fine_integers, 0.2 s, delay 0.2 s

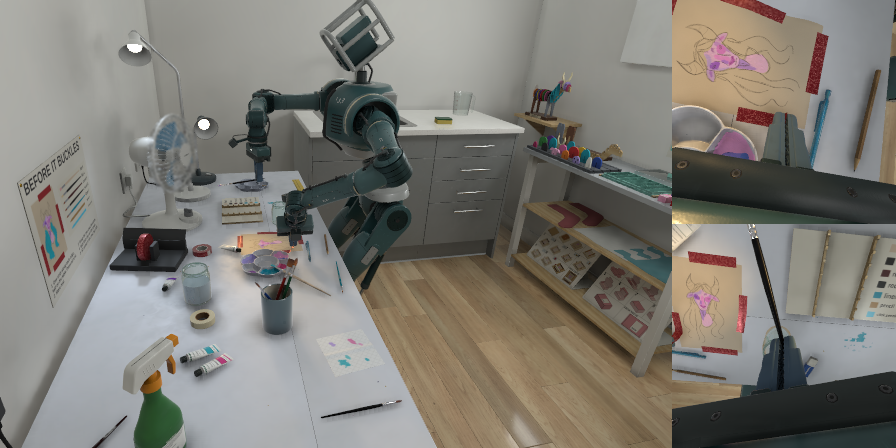R 408 46 178, 0 0 -100, 31 -95 0, 3. L 320 296 38, -2 -51 -86, -100 3 1, 1. Base. Camera 499 1554 685, -22 -88 -42, -97 23 3
40760,4611,17790,-31003,-4904,17,327,32048,29635,3801,18788,-19418,5152,145,0,0,0

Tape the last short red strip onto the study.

40764,4605,17788,-31002,-4897,17,0,31709,29666,3281,18781,-19429,5143,0,-8,18,0
